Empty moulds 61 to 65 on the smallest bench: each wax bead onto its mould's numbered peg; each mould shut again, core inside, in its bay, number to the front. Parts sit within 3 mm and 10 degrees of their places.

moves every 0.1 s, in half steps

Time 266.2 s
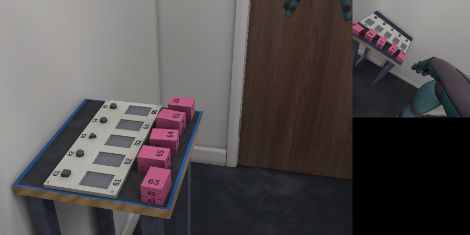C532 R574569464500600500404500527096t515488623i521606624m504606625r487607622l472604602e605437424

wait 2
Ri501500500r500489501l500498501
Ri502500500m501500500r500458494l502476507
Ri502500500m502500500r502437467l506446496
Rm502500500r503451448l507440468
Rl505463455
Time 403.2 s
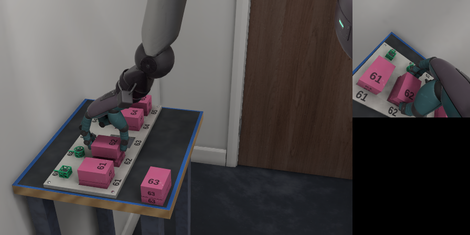C532 R460631435500600500403500523056t515511624i524581625m507582625r490542556l478542551e510494430

R502510502
R504510502
R502508500
R502504500
hold
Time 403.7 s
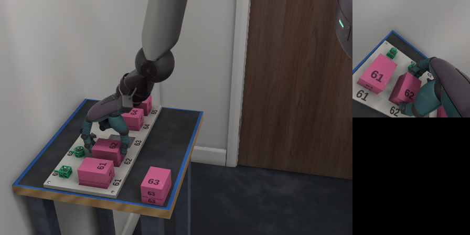C532 R460633435500600500403500523056t515511624i524582626m507582625r490542556l478542551e509496430

hold
R504500500t501506500i500497500m500497500
R506500500t500499500i500499500m500499500
Rt500498500i500502500m500502500
R506496500t500499500i500501500m500501500
R504486502t500498500i500502500m500502500
R504474502t500495500i500505500m500505500r500500501l500500501
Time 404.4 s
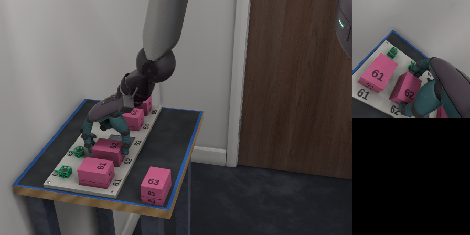C532 R461633435500600500403500523061t515509624i524584626m507584626r490542556l478542551e510496430

R502462502t500496500r500500503l500498504
R504460500500502500500t500498500r500499503l501497504
R510468492500514500500r500498506l501499503
R520484482500530500500r500499504l501500502
R533494471500550500500m499500500l500500502
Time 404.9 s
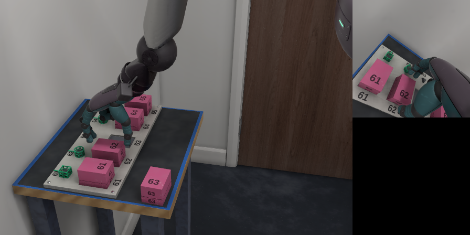C532 R462627433500600499404500530069t515505624i524589626m507589626r490540562l478540555e511489425

R541498465502564500500r500500502e515506340
R543498465502566500500r500500502l500500502
R539498469502558500500r500500502e537522335
R532498475500550500500r500500502l501500502e545528347
R526498474500546502500r500500502e540522387
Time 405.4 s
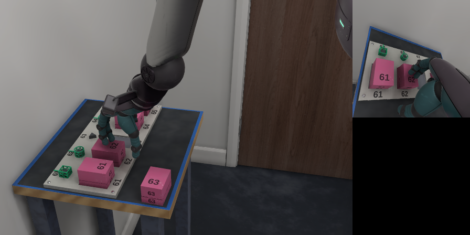C532 R470627426500600500426500567069t515505624i524589626m506589626r490541565l478540558e516492393

R529498471500550502500e519502456
R541500463500566500500l500500501e496488518
R553500455500582498500
R563500451500594496500
R565500447500596496500
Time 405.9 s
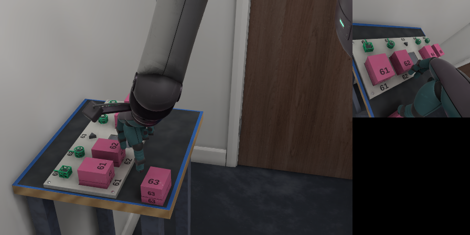C532 R478626418499600500468499595069t515505624i524589626m506589626r490541566l478539559e517491392

R563498447500592498500
R555500453498582498500e488520516
R541504465498564498500
R526506478500542498500
R514504490500522500500
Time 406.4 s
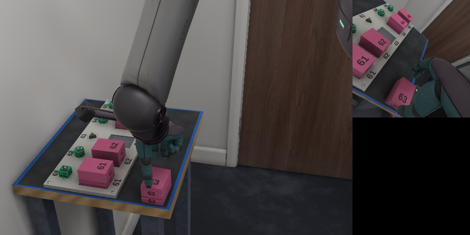C532 R488627409500600500522500598069t515505624i524589626m506589626r490541566l478539559e515494395

R508502496500510500500
hold
hold
hold
R500508502
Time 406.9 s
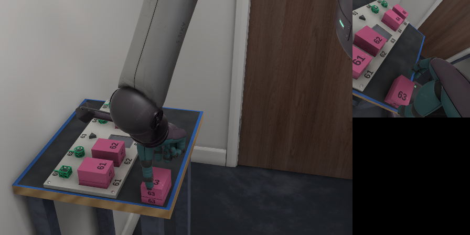C532 R489628408500600500526500596069t515505624i524589626m506589626r490541566l478539559e514494395

R500520504
R500536502
R502546502
R502548502
R502540502
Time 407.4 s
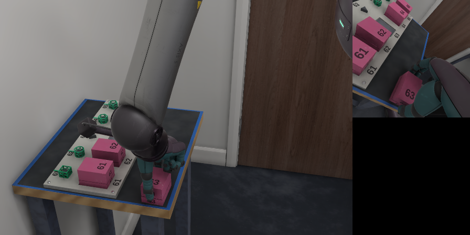C532 R489636408500600500526500596069t515505624i524589626m506589626r490541566l478539559e513501395

R502528502
R502518502t500504500i500496500m500495500
R502508502
R504502504t500504500i500496500m500495500
Rt500504500i500495500m500495500
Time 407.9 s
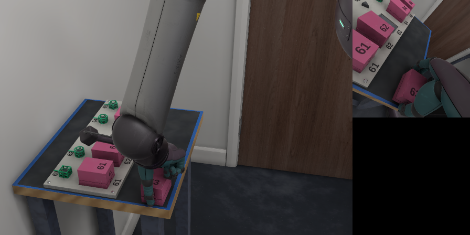C532 R489639408500600500526500597061t515508624i524584626m506584626r490541566l478539559e512505395

Rt500499500i500495500m500495500
Ri500495500m501500500
Rt500504500i499500500m500499499
Rt501511500i499499500m500497499r500500498l501500499
Rt501516499i499496499m500494498r500500497l501500497
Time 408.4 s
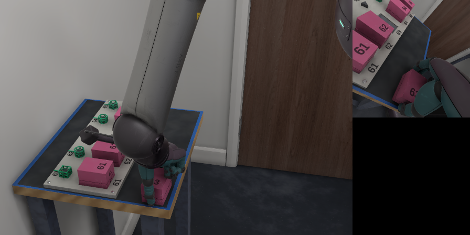C532 R489639409500600500526500597059t515508625i523582626m506582625r490541566l478539559e512505395

Ri500494499m500493499
Ri500493500m500492499r500500497l501500497
R498492508500494500500t500513499i500493500r500500497
R494482516498486500500l500500498e506480492
R485462532498468502500r500500497l500500498e510456496
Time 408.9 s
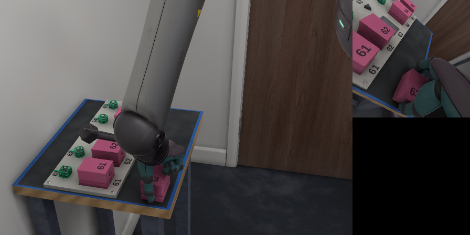C532 R488638410500600500521500598056t515510624i524581626m506581625r490540561l479540555e512504395

R475438550496448502500e516430500
R465426567496430502500r500501497l500501498
R457430579496420504500
R461448575498422504500
R469470559498436502500t500513499r500501498l500501499
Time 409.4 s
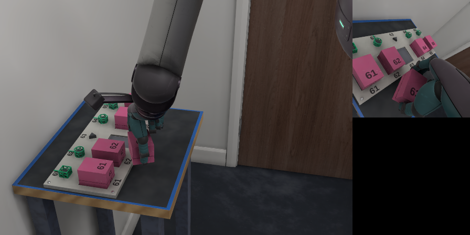C532 R480626423499600497475503597056t515510624i524581626m506581625r490541558l478540552e516489395

R477486546498450502500
R479494540498458504500
R483496538500460504500e517534434
R485496536500464502500e505522470
R491498534500468500500e485502530
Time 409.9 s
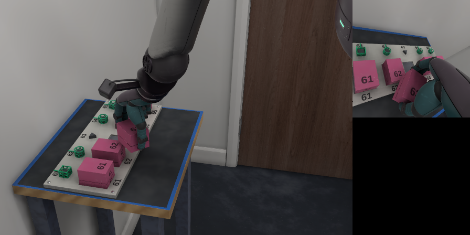C532 R475624432499600496442503581056t515511624i524581626m506581625r490542556l478541551e519491387

R487498532498470500500e470482587
R485498530498470502500e468478613
R483496528498470504500e474478614
R483498528498468504500e480484614
R477498542498454504500e483488652
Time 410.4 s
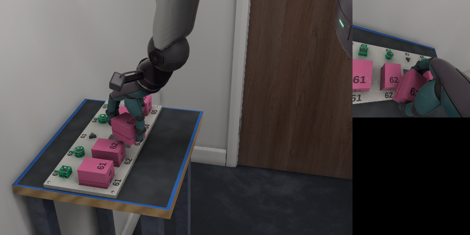C532 R472624439499600495425503566056t515511624i524581626m506581625r490542556l478541551e513488407

R469498557496438506500e492494696
R463504569496430508500
R465514567496432508500
R475532552496448506500
R485548532498466506500
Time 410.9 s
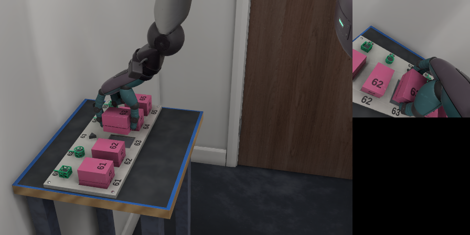C532 R465628451499600492404501527056t515511624i524581626m506581625r490542556l478541551e514490446

R494552516
R498544506
R500526502
hold
hold
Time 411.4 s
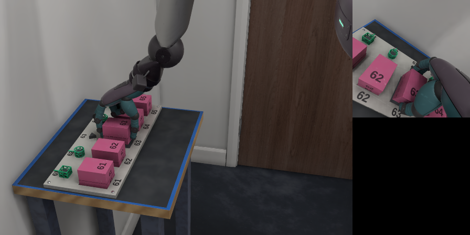C532 R464635452498600491403500522056t515511624i524581626m506581625r490542556l478541551e514499454

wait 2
R504500498
R504504498
R504508498
R502510498
R502508500
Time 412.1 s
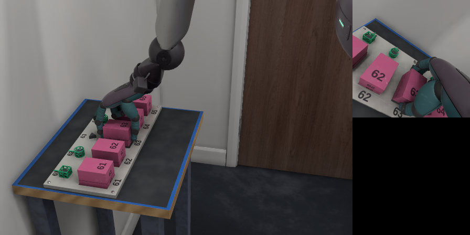C532 R464636452498600491403500522056t515511624i524581626m506581625r490542556l478541551e514500453

R504504504
R504500504504502498500
R502500502508502498500
R500500496512500496500
R500502496514500496500
